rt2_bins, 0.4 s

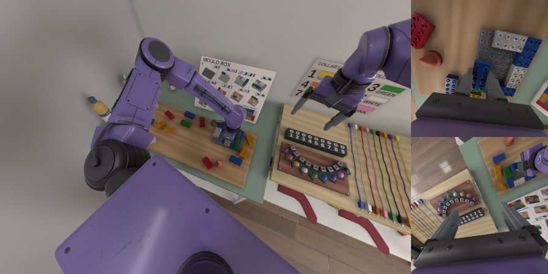R 538 -56 354, 0 0 -100, 0 100 0, 94. L 459 165 66, 0 0 -100, 97 26 0, 31. Base. Head 38 59. Camera 104 41 704, 40 31 -86, 61 -79 0

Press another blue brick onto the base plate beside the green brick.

0 128 128 128 128 128 128 0 128 127 121 128 128 129 255 128 128 128 128 128
